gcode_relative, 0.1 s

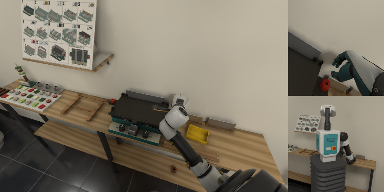R 443 -449 146, 35 -36 -87, 57 -65 50, 17, tips 15 31 125, 24 63 125, 6 63 125, -10 40 66, -22 39 59. Base. Head -28 40. Camera 73 -44 662, 67 -36 -65, -47 -88 0

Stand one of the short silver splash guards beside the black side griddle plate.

G91 G1 X-10.1 Y-20.1 Z-6.0 A-0.6 B0.0 C0.5 S16.7
